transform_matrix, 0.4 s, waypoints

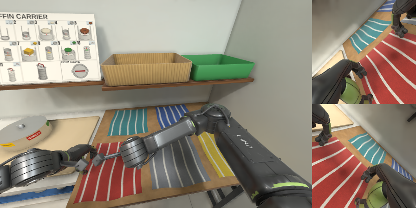R 381 51 829, 0 -1 -100, 99 12 0, 48, tips 15 15 124, 24 78 125, 6 78 125, -9 40 66, -22 39 59. L 377 243 823, -1 1 -100, -99 15 1, 48, tips 15 -15 124, 24 -79 125, 6 -79 125, -10 -41 65, -21 -39 59. Base. Head -9 34. Camera 109 -11 1296, 81 -12 -57, -15 -99 0
right matrix: -0.122 0.993 0.002 0.381 0.993 0.122 -0.006 0.051 -0.006 0.001 -1.000 0.829; gripper: 0.048; thumb: 0.015 0.015 0.124; index: 0.024 0.078 0.125; middle: 0.006 0.078 0.125; ring: -0.009 0.040 0.066; little: -0.022 0.039 0.059
left matrix: -0.154 -0.988 -0.009 0.377 -0.988 0.154 0.008 0.243 -0.006 0.010 -1.000 0.823; gripper: 0.048; thumb: 0.015 -0.015 0.124; index: 0.024 -0.079 0.125; middle: 0.006 -0.079 0.125; ring: -0.010 -0.041 0.065; little: -0.021 -0.039 0.059
base: 0.000 0.000 0.000
head: -0.150 0.602

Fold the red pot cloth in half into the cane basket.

right matrix: -0.113 0.994 0.002 0.381 0.994 0.113 -0.008 0.051 -0.008 0.002 -1.000 0.826; thumb: 0.016 0.015 0.124; ring: -0.009 0.040 0.065; little: -0.022 0.039 0.060
left matrix: -0.154 -0.988 -0.009 0.377 -0.988 0.154 0.008 0.243 -0.007 0.010 -1.000 0.821; index: 0.024 -0.078 0.125; middle: 0.006 -0.078 0.125
